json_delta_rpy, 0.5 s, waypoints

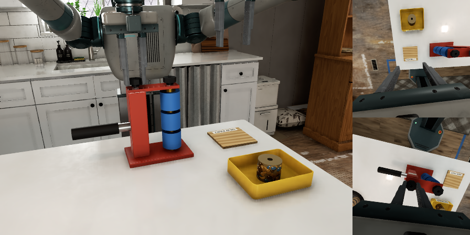R 570 -61 229, 0 0 -100, -17 99 0, 32. L 517 232 309, 0 0 -100, 17 -98 0, 80. Base. Camera 1287 -101 388, -92 19 -35, 21 98 -2

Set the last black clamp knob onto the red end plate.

{"right": {"position": {"x": 0.3, "y": -1.4, "z": -1.9}, "rotation": {"roll": -0.1, "pitch": 0.0, "yaw": -71.9}, "grip": 0.18}, "left": {"position": {"x": 0.6, "y": -0.1, "z": -0.1}, "rotation": {"roll": 0.1, "pitch": 0.0, "yaw": 0.0}}, "base": {"forward": 0.1, "left": -0.1, "turn_left": 0.0}}
